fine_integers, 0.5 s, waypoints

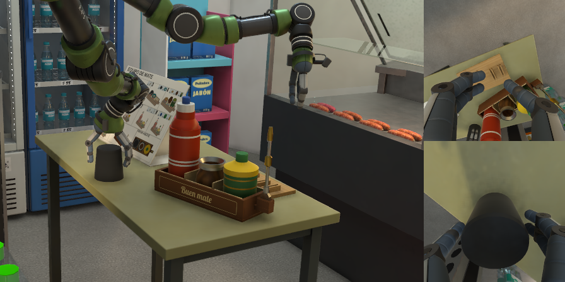R 200 351 56, 0 0 -100, 97 -25 0, 95, tips 0 -57 146, 12 56 147, -12 55 147. L 739 233 274, 0 0 -100, -5 -100 0, 29, tips 0 24 146, 12 -22 146, -12 -23 147. Base. Camera 250 -1530 666, 13 95 -28, 99 -12 5
20034,35075,5647,-24868,-19180,8,9485,0,-5657,14570,1151,5560,14692,-1152,5517,14655,73892,23341,27405,-31381,724,21,2949,0,2375,14566,1152,-2248,14637,-1151,-2321,14694,0,0,0

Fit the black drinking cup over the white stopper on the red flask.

20077,35064,5553,-24870,-19181,12,7973,0,-4897,14567,1151,4836,14686,-1151,4598,14650,70649,30832,26397,-31424,-818,154,2955,0,2400,14488,1152,-2243,14631,-1152,-2310,14699,0,15,-3
